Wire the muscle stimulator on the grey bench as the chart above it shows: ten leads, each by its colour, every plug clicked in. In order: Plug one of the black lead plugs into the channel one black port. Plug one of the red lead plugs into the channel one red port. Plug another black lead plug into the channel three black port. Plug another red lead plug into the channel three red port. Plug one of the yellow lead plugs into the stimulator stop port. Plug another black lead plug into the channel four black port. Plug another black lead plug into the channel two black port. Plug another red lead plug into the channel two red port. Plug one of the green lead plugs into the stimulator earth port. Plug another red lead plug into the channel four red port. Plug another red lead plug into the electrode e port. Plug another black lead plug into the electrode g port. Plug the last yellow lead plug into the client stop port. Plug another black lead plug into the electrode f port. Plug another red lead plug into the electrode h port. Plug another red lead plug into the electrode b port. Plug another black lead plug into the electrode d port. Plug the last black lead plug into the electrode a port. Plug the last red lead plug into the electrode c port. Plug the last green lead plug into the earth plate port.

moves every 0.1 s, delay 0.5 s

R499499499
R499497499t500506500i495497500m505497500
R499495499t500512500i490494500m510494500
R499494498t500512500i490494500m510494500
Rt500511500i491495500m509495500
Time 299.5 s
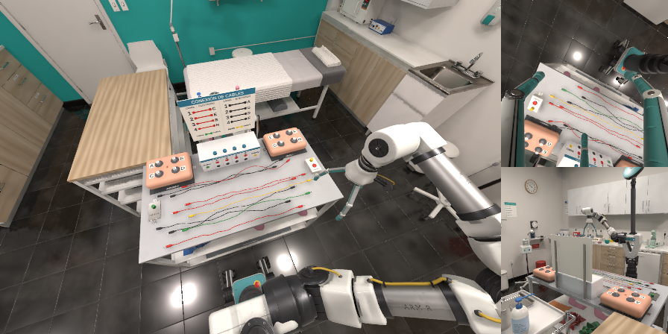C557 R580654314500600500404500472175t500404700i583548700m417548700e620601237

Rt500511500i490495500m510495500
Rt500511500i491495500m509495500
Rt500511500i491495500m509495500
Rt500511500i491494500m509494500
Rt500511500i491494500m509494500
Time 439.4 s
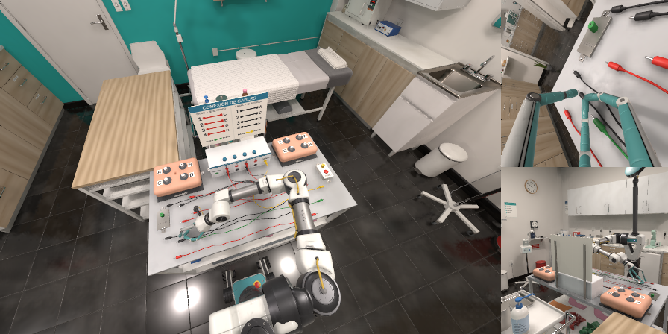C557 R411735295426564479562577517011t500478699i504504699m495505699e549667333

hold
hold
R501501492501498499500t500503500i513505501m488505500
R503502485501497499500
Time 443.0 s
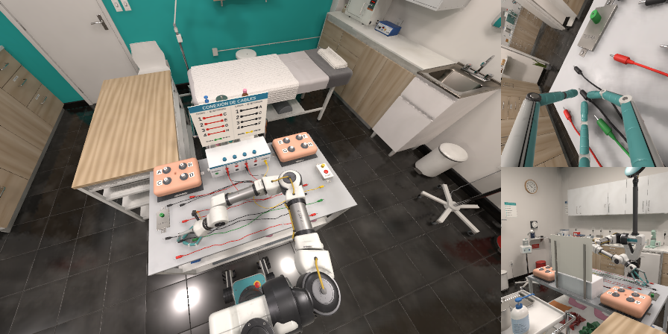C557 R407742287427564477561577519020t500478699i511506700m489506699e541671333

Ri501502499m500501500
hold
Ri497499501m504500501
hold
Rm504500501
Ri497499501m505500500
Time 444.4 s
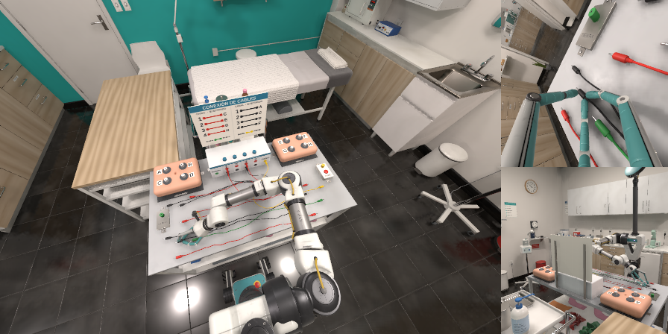C557 R407743287427564477561577519015t500478699i509504701m493504700e540671333

hold
hold
R500498498
R500495499
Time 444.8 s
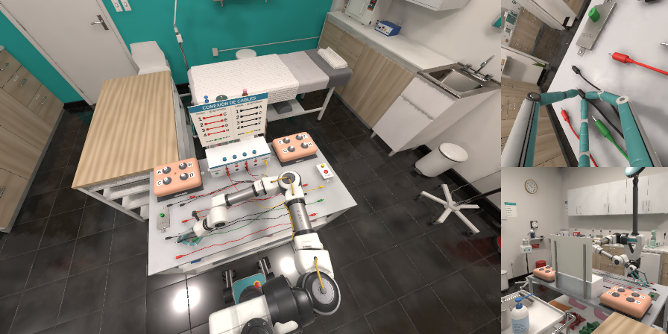C557 R407743287427564477561577519014t500478699i508504701m493504700e540671333

R501489505
R503483512
R509476524500503500500e521487501
R514471534500507500500e527482501
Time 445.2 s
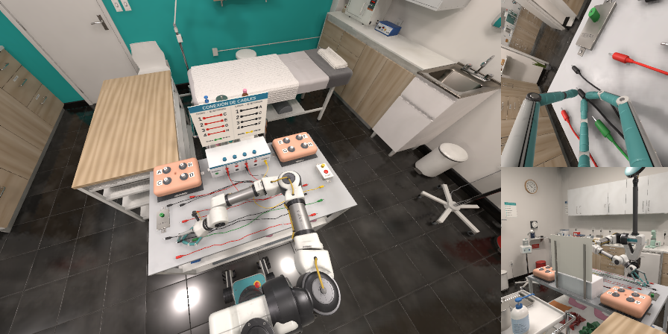C557 R407743287427564477561577519014t500478699i508504701m493503700e540671333

R516472534500509500500
R514478527500509500500
R509486516
hold
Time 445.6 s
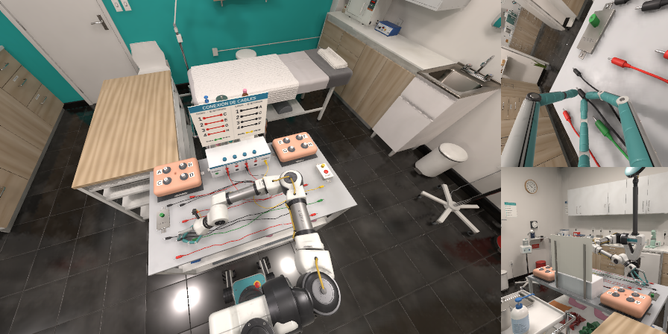C557 R409739291427564478562577518014t500478699i508505701m493503700e544669333

hold
hold
hold
R504496504500503500500
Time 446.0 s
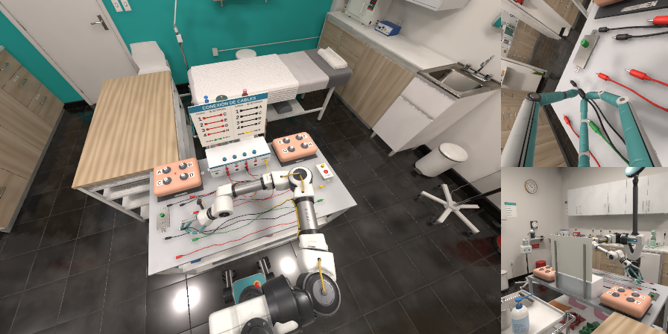C557 R413731301425564485563577512014t500478699i508505701m492503700e551663333

R509493510500506500500
R519487521501511500500
R528482530500516499500
R536478538500520499500
R542478542500522499500e547480491
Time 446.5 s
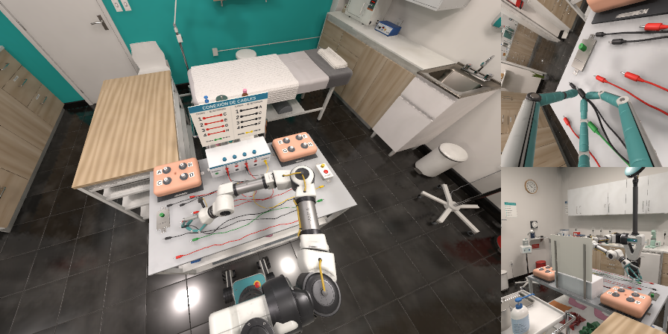C557 R413731302425564486563577512014t500478699i508505701m492503700e552662333

R545479543500523500500e548484488
R547480544501524500500
R549482543501524499500
R550484542500524499500e544495483
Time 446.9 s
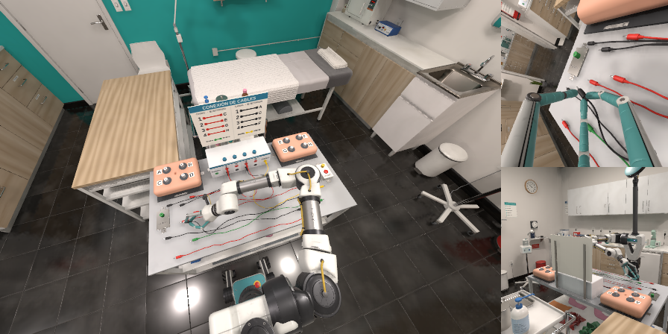C557 R420727311424564496564577503014t500478699i508505701m493503700e561656332

R551487542500524499500e543497482
R552489541500524500500e541498481
R552491541501524500500e539500481
R553493541501524499500e536501481
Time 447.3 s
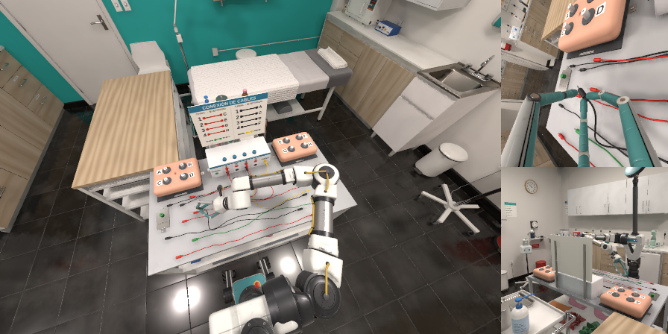C557 R435720327425564515563577487014t500478699i508506701m493502700e576652328

R553496541500524499500e533502481
R553499541500524499500e530503482
R553502541500524499500e525505484
R552505541501524499500e524506485
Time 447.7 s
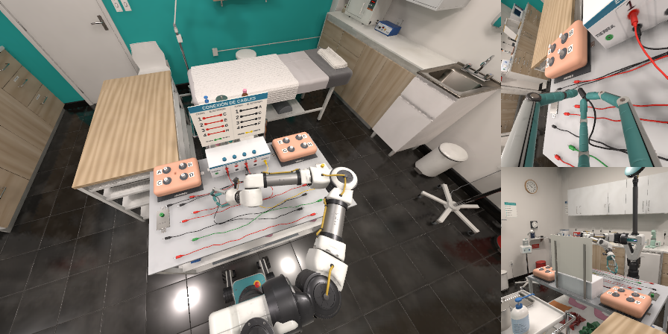C557 R452716342432564535557576470014t500478699i508506701m493502700e590651322

R552508540501524499500e519507487
R551512540500524500500e515508489
R550518539500524500500e511509492
R547523539500522500500
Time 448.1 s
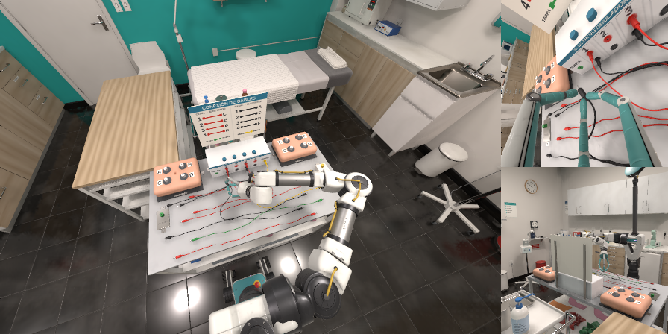C557 R470716358444565552547576456014t500478699i508506701m493502700e599652317

R542528536500519499500
R536531532501516499500
R528533527501511499500
R521531522
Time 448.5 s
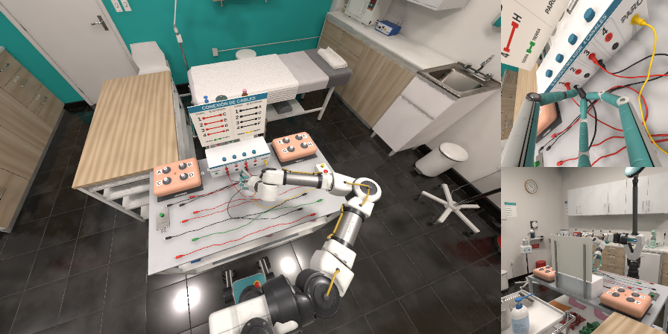C557 R488718372459565565534576445014t500478699i508506701m493502700e604654313

R514525515500503500500
R508517509
R503509504
hold
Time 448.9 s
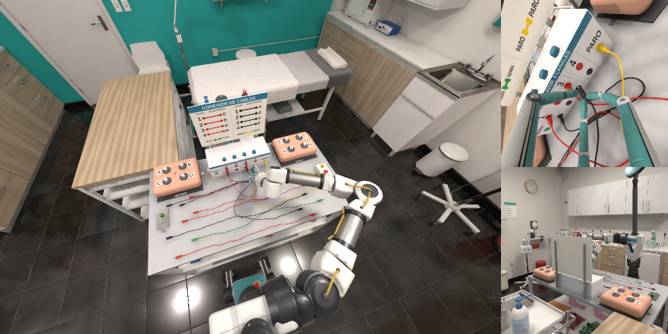C557 R503728384474565572522576439014t500478699i508506701m493502700e606659312

hold
hold
hold
hold
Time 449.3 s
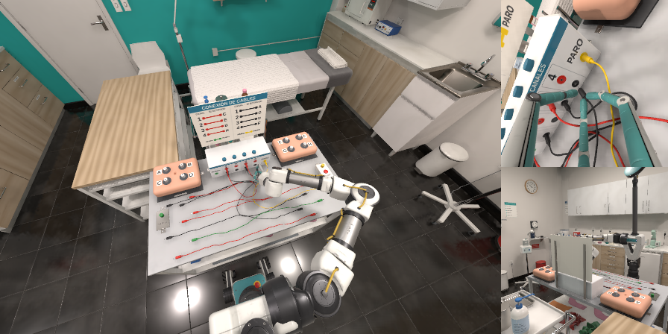C557 R508736390477565573520576438014t500478699i508506701m493502700e606662312

hold
R499498499
hold
hold
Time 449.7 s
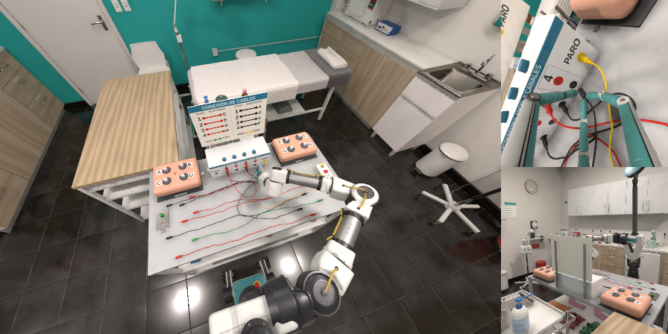C557 R508737390477565573520576438014t500478699i508506701m493502700e606662312

R500498500502495500500e508496494
R501497501503490501500
R501497504503489501500
R500498506503491501500
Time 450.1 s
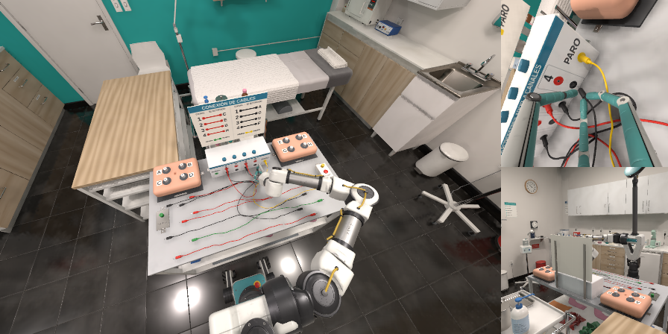C557 R508737390477565573520576438014t500478699i508506701m493502700e606662312

R497499507
R497501505
R497502504
R497503503
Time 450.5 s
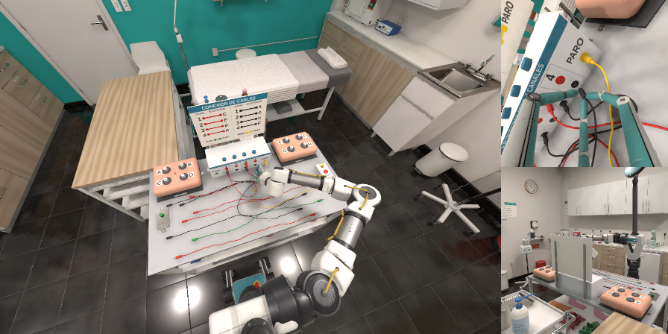C557 R508737391471563572524578442014t500478699i508506701m493502700e608661310

R497502503
R497500504
R497499504
R498498504
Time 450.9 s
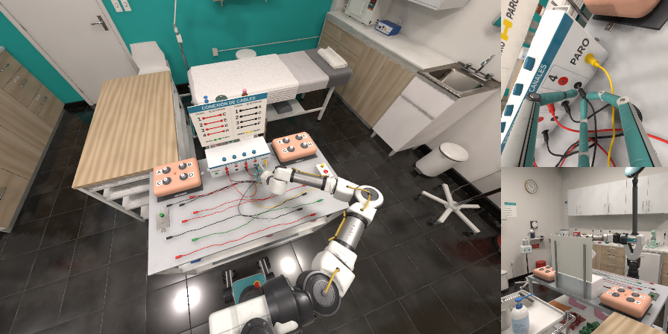C557 R507737393467562572526579444014t500478699i508506701m493502700e609662309

R498498503
hold
hold
hold
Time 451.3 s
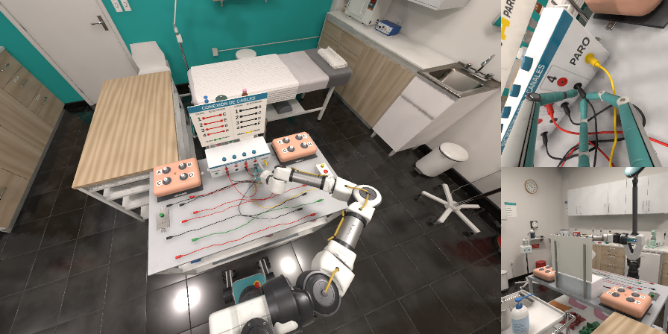C557 R506738395467562572526579444014t500478699i508507701m493502700e608662310

hold
R498497503
R498496504
R498495506
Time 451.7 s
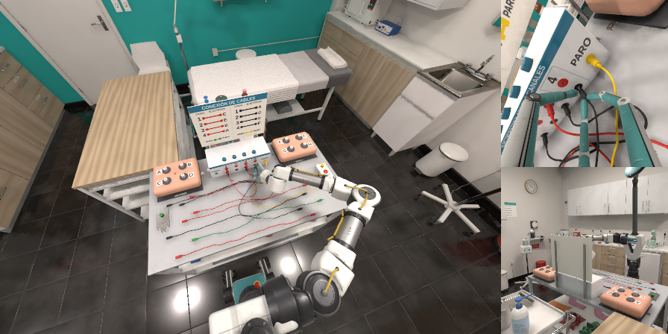C557 R506738395467562571526579444015t500478699i507508701m492504700e607662311

R497495507
R497495508
R497495509
R497495511i496496498m505497498
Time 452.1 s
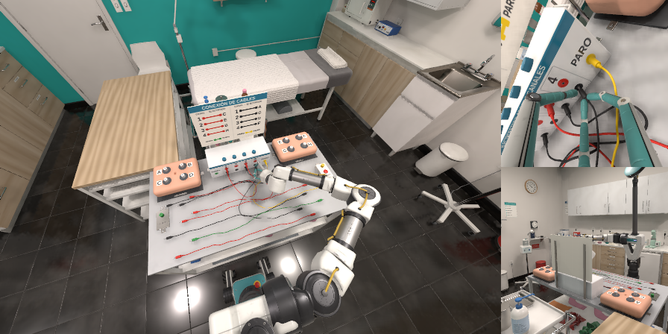C557 R506737396467562571526579444016t500478699i507508701m492504700e607662311

R496494512
R496494512i497493499m506494498
R496495512i498491499m506492498
R496496509
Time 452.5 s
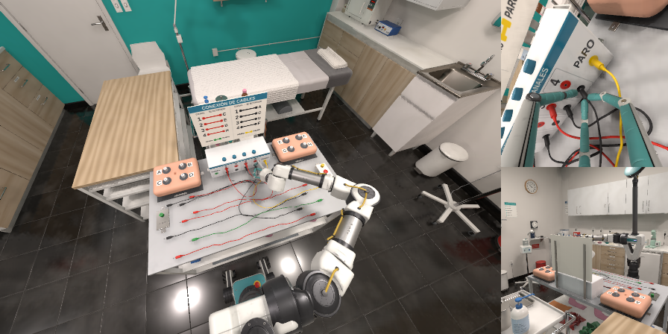C557 R505737397467562571526578444018t500478699i507511701m492506700e606662312

Ri497496499m504497499
hold
hold
hold
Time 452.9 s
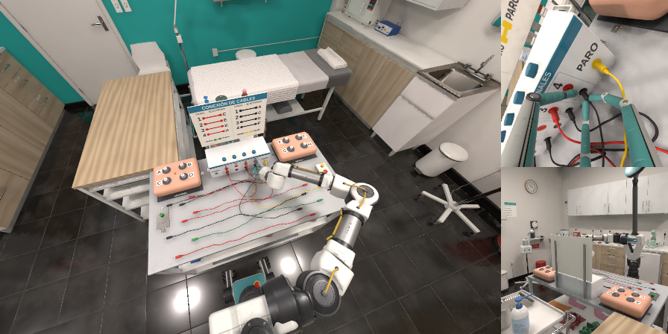C557 R505736399467563571526578443021t500478699i507514700m492508700e605661313

R498498505i498495499m503495499
R498499503i499498500m501498500
R499500500i501500500m499500500
R500501496t500498500i501500500m499500500
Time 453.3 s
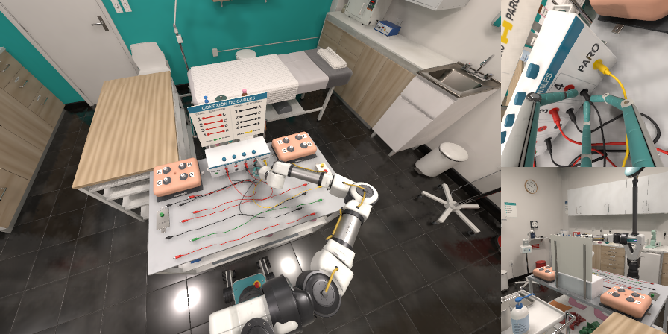C557 R504736400467563571526578443024t500479699i507517700m491512699e605661313

R502501492i502500500m498500500e505499496
R503499487i501500500
R504491482t500501500
R502483477500498500500t500502500i506498500m495501500
R497472471500495500500t500503500i507495499m495499500
R489465465500491500500t500503500i506495499m495498500
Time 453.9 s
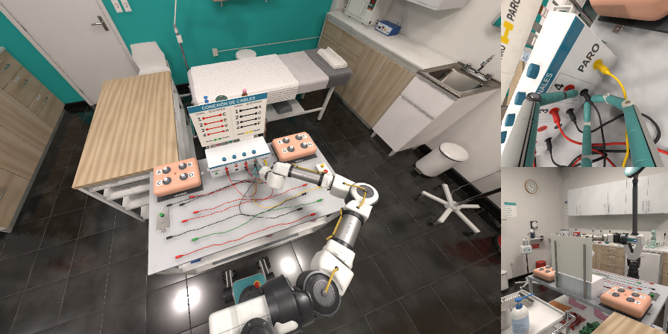C557 R505736399467562571526579444026t500477699i508517700m491512699e606661312

R479462458500486499500i503496499
R469464453500482499500i501497500e510485490
R460470450500479499500
R455476449499478500500m500499500
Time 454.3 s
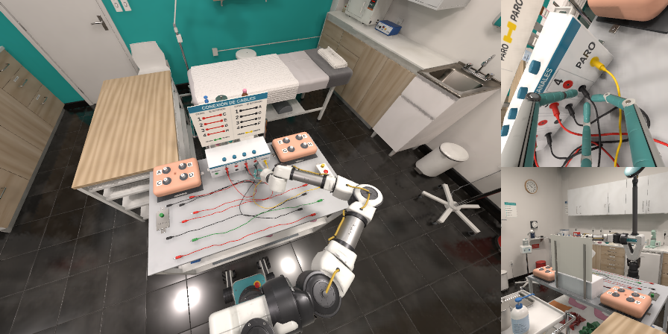C557 R506733393466562571527579444027t500478699i512516700m487512699e610659308

R451482449499477500500
R448486450499477500500e487492511
R446490451500477500500e482491515
R445493451500477500500e477492518
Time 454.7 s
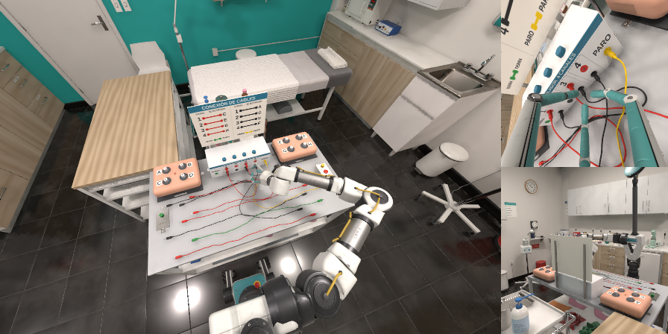C557 R498721380456562565535579449026t500481699i517511699m483510699e613655305

R445497452500477499500e475494520
R444498452499477500500e469495522
R443501453499477500500e465496524
R443503453499478500500e463498524
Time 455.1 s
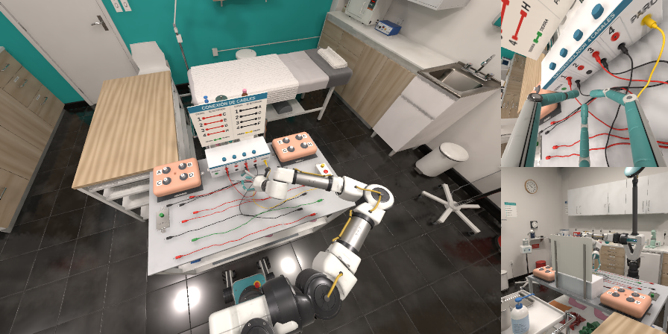C557 R482716362442563552547578459026t500481699i516510699m483510699e608652309

R443505454500478500500e458500524
R443506454500477500500e454501523
R442510454500477500500e449504523
R442512456500477500500
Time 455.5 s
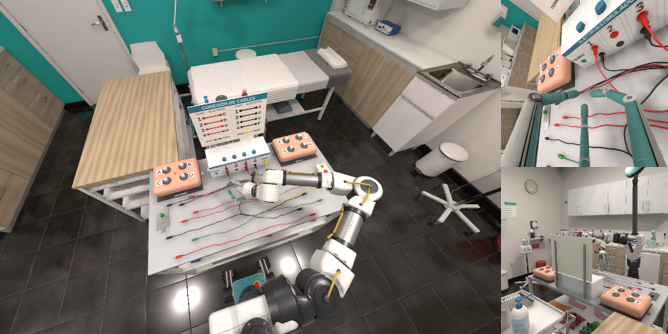C557 R463715346431563535557578473026t500481699i516510699m483510699e598650317

R442513455500478500500
R442515456500478500500
R442517456500478500500
R443520458499479500500
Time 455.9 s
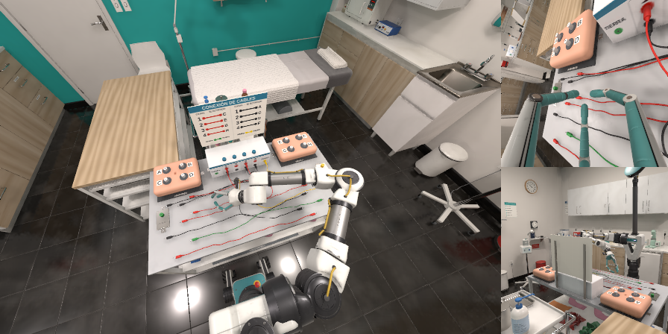C557 R444717331425564516563577488026t500481699i516510699m483510699e582650326

R447522460499482500500e446536507
R451524463500485501500e448535503
R458523467500490501500e455526501
R465521472500494501500
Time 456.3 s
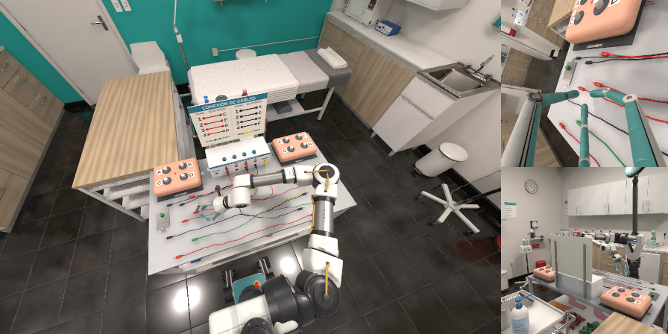C557 R426722315424565497564576504026t500481699i516510699m483510699e563655332

R475516479
R483511485
R491506491
R495503495
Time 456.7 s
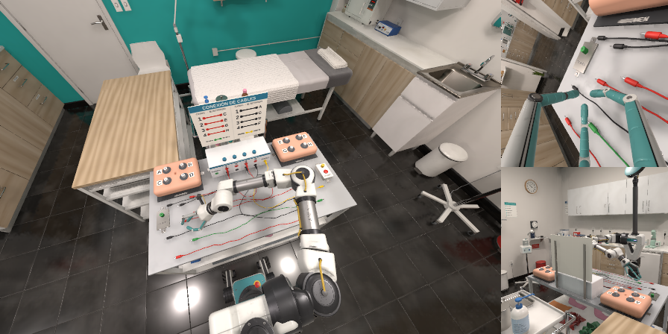C557 R409730301426565481563576516026t500481699i516510699m483510699e545665333

hold
hold
hold
hold
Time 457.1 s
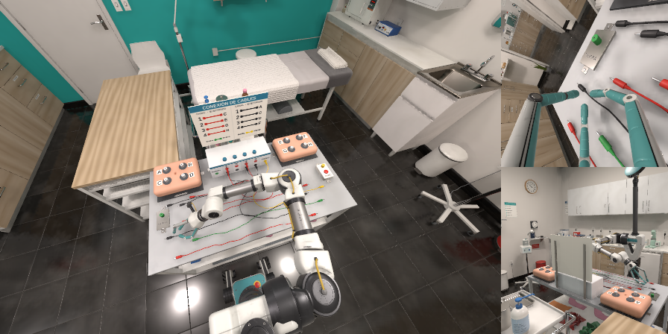C557 R401735294427564478562577518026t500481699i516510699m483510699e538667333

hold
hold
R500500499
hold
hold
Rt500497500i496497500m504498500
hold
Ri496497500m504498500
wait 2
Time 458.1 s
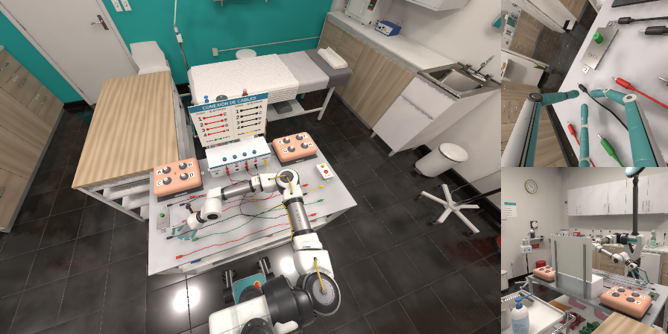C557 R401735294426564478562577518026t500481699i516510699m483510699e537667333

Rm501499500
hold
hold
hold
R495501497
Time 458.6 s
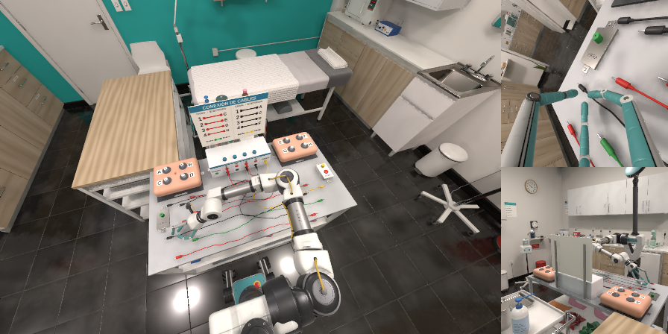C557 R401736294426564478562577518020t500478699i512507699m489506699e537667333

R490503495
R483507493
R478510492500499500500
R478511492
R481511493
R487510495
R493510496
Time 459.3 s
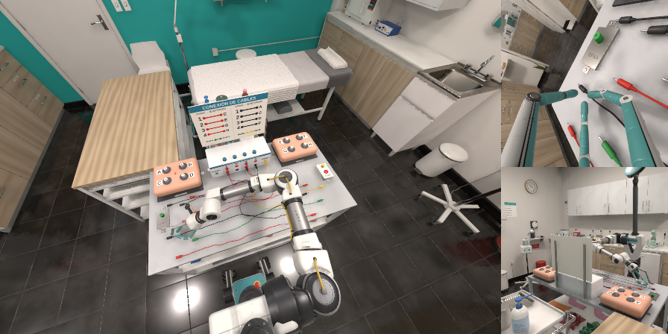C557 R398737293426564478562577518020t500478699i512507699m489506699e534668332

R496509498
R498506499
R499503498
hold
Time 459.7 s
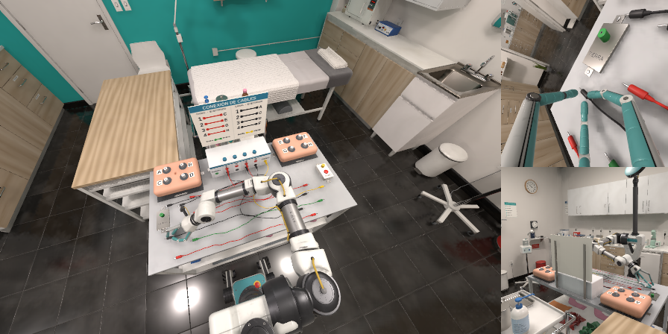C557 R392740291427564477561577519020t500478699i512507699m489506699e528672331

hold
hold
R499500499i499501500
Ri496500501m503498501
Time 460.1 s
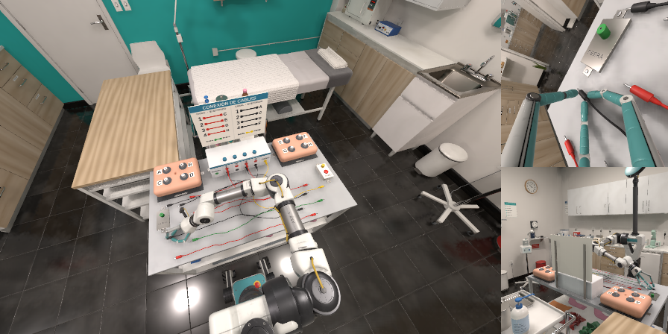C557 R391743291427564477561577519020t500478699i512507699m489506699e527674330

hold
Ri496500500m504498500
Ri496500500m505498499
Ri495500500m506498498
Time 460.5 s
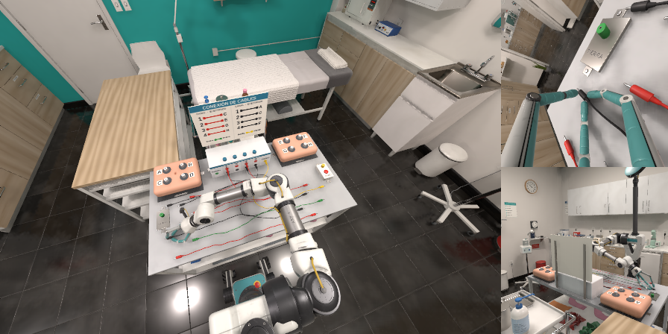C557 R391743291427564477561577519020t500478699i512506699m489506699e527674331

Rm507498498
Ri494499499m507499498
Ri492498498m508499498
hold
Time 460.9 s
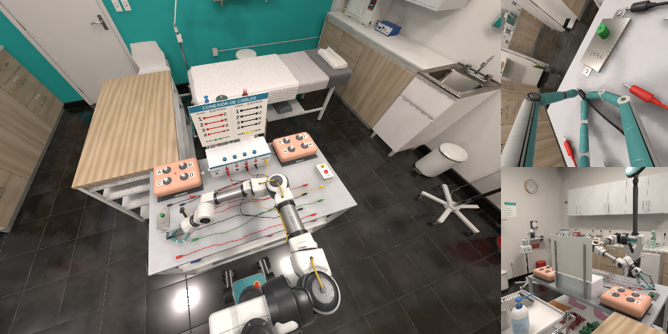C557 R391743291427564477561577519016t500478699i509505700m491504700e527674331

Ri492499497m509500497
hold
hold
R500498498
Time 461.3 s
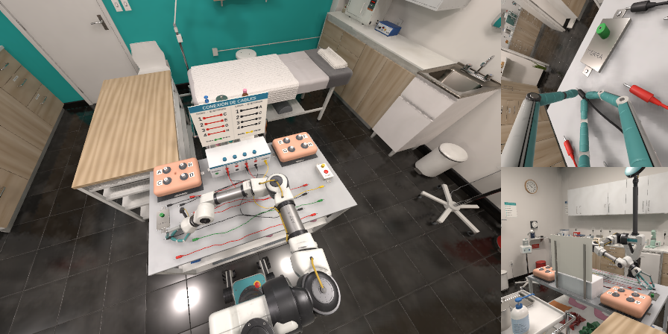C557 R391743291427564477561577519014t500478699i508504701m492504700e527674331

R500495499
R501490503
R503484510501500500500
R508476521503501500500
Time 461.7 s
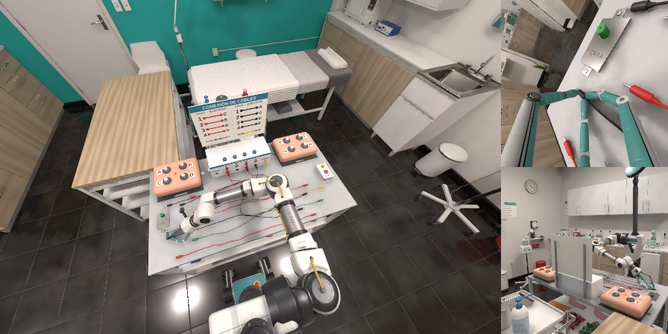C557 R391743291427564477561577519014t500478699i508504701m493504700e527674330

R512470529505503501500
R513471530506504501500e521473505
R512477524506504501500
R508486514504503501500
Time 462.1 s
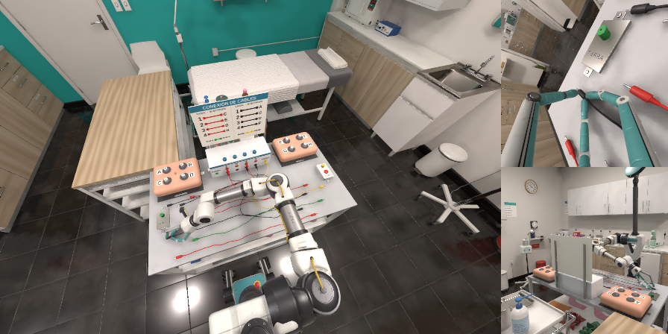C557 R392741292427564478561577519014t500478699i509504701m493504700e528673331

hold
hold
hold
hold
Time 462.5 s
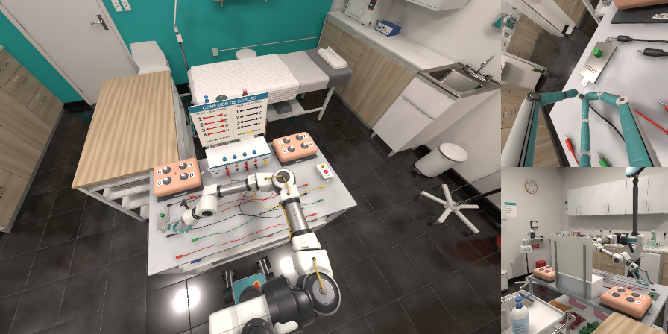C557 R395732302425564484561576521011t500478699i506504700m496504699e534665332

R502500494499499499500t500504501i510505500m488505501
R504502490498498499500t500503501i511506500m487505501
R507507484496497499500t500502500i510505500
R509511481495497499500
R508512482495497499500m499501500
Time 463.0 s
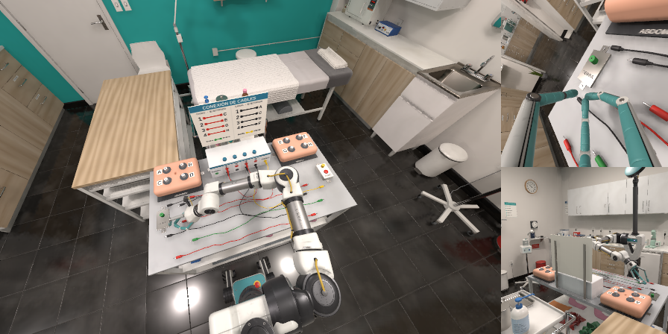C557 R396731304424564486561576521011t500478699i506504700m496504699e536662333

R506511486496498499500
hold
hold
R500501497
